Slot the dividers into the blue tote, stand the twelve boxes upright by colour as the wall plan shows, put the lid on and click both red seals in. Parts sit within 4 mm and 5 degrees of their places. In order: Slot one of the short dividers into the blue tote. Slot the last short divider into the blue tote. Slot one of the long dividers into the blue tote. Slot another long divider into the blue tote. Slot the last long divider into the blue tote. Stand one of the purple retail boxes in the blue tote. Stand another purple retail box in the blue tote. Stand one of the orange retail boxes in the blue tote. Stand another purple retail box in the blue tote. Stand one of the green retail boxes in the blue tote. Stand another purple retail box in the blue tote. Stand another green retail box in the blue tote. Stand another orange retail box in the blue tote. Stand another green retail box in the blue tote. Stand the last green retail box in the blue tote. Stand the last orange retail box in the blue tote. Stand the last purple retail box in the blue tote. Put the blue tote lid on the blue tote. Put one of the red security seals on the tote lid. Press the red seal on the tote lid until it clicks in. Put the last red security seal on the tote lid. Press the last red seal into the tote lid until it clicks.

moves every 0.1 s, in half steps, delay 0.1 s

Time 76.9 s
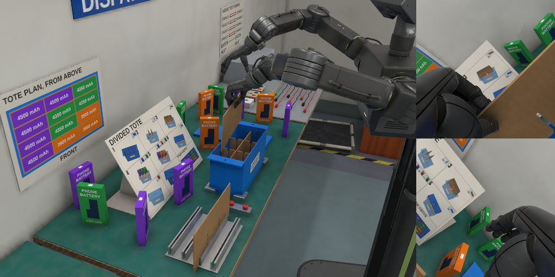C528 R531620607500600500401500515081t513490603i518589604m503590605r489590602l476588586e613575652 L528635569486599506591515460000t512466604i518456605m505457605r492465547l483468545e564575483

hold
hold
hold
hold
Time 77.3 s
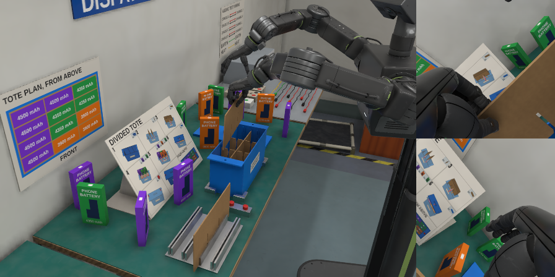C528 R531620607500600500401500515081t513490603i518589604m503590605r489590602l476588586e613575652 L529635570486599506590515460000t512466604i518456605m505457605r492465547l483468545e564575484

hold
L501498498
L499498496
L499498494
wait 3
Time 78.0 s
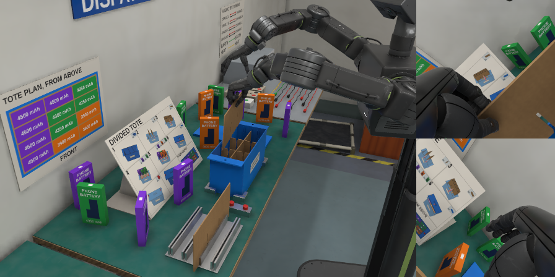C528 R531620607500600500401500515081t513490603i518589604m503590605r489590602l476588586e613575652 L528635569486599506590515460000t512466604i518456605m505457605r492465547l483468545e564575484

hold
L502506500498504500500
L502514501498508499500
L501522504496512499500
L501524504495514497500
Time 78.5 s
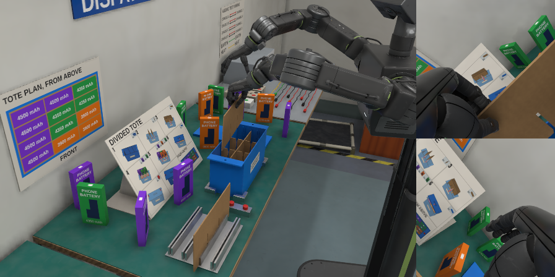C528 R531620607500600500401500515081t513490603i518589604m503590605r489590602l476588586e613575652 L528637570487599505589514457000t512466604i518456605m505457605r492465547l483468545e563576484

L500526502
L502528500
L504530499
L503528497500502500500
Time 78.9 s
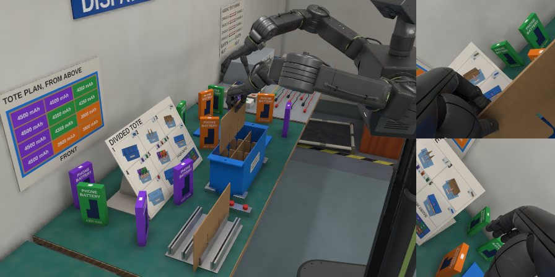C528 R531620607500600500401500515081t513490603i518589604m503590605r489590602l476588586e613575652 L528642570488599504587513453000t512466604i518456605m505457605r492465547l483468545e563579485

L501520498
hold
hold
hold
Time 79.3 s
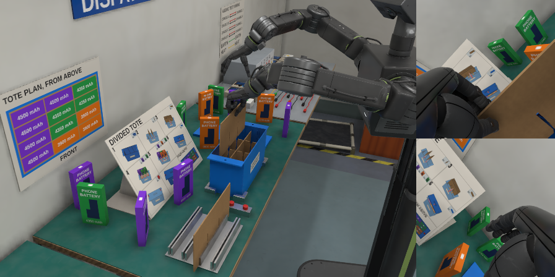C528 R531620607500600500401500515081t513490603i518589604m503590605r489590602l476588586e613575652 L528645570488599504587512452000t512466604i518456605m505457605r492465547l483468545e562581485

hold
L503518497e499504504
L501538498
L501562498
L501574498
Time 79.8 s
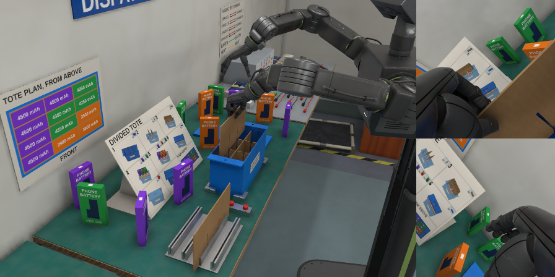C528 R531620607500600500401500515081t513490603i518589604m503590605r489590602l476588586e613575652 L528650570488599504587513452000t512466604i518456605m505457605r492465547l483468545e562583486

L503584497
L503586497e493556512
L503586497e494558518
L503584497e494568510
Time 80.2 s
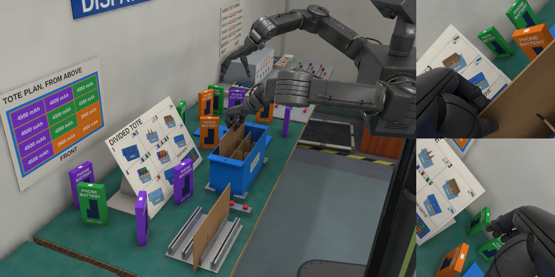C528 R531620607500600500401500515081t513490603i518589604m503590605r489590602l476588586e613575652 L528664570488599504587512452000t512466604i518456605m505457605r492465547l483468545e560592488

L504572499e498572500
L501558498
L501536498
hold
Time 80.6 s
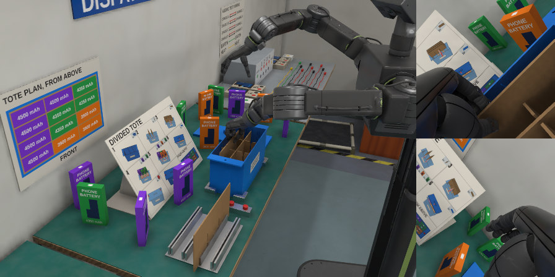C528 R531620607500600500401500515081t513490603i518589604m503590605r489590602l476588586e613575652 L528674570488599504587512452000t512466604i518456605m505457605r492465547l483468545e560602488

hold
hold
hold
Lt501484493i499507497m499508495l499500500
L501496498t499500500i500501500m500501500l500500501
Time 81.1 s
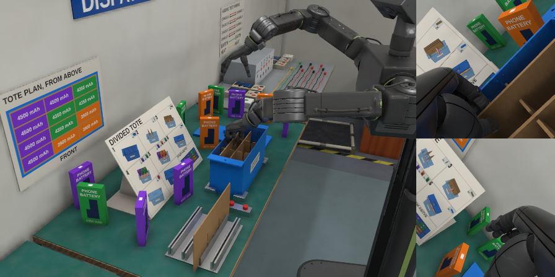C528 R531620607500600500401500515081t513490603i518589604m503590605r489590602l476588586e613575652 L528675570488599504587513452000t512466604i518456605m504457605r492465547l483468545e560602488

Lt500501500i500499500m500499500l501500500
Lt500501500i500498500m501498500l501500500
L503498497t500501500i500498500
L505496497t500502500i500497500m500498500
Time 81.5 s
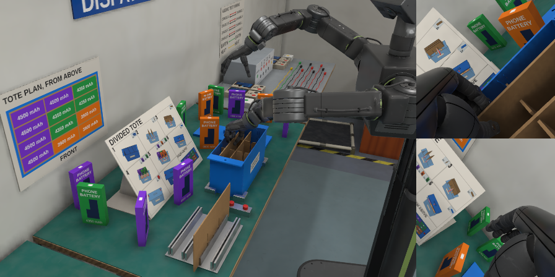C528 R531620607500600500401500515081t513490603i518589604m503590605r489590602l476588586e613575652 L528675570488599504587513452002t512469604i518453605m505455606r492465547l483468545e560602488

L505488497m500498500
L505476497i500499500m500497500r500500501l500500501
L503460497i501500500m500497500r500502503
L503450497i501500500m501498500r500501505l500499503
